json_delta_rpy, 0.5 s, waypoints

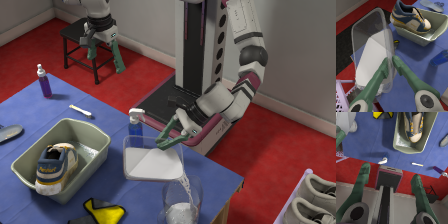R 523 74 407, 0 0 -100, 0 -100 0, 100. L 565 305 242, 63 -45 -63, -56 -83 3, 3. Camera 1158 787 1075, -58 -45 -68, -60 80 -1

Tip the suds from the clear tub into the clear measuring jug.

{"right": {"position": {"x": -0.4, "y": -0.1, "z": 0.3}}, "left": {"position": {"x": 3.6, "y": 0.9, "z": 4.0}, "rotation": {"roll": -3.6, "pitch": 0.2, "yaw": 1.6}, "grip": 0.00}}
